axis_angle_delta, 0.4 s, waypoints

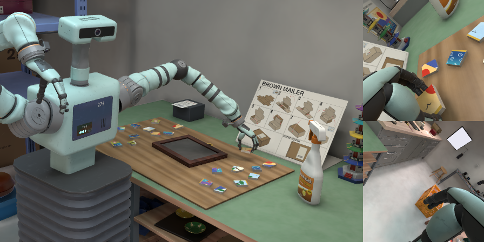R 364 -391 505, 0 0 -100, 100 0 0, 81, tips 13 -10 103, 18 89 104, 3 90 105. L 341 692 63, 0 0 -100, -94 -35 0, 42, tips 13 -11 104, 18 -65 105, 4 -66 105. Base. Camera 1324 -1141 874, -56 76 -32, 79 61 5

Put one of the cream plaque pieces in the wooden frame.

right position: 0.0 0.0 0.0; rotation: 0.85 -0.52 -0.07 0.1
left position: -1.4 -0.8 0.2; rotation: 0.02 -0.01 -1.00 17.9; gripper: 2.6; thumb: 0.2 -1.2 -0.1; index: 0.0 0.7 -0.1; middle: 0.0 0.5 -0.1
base: 0.0 0.0 0.0
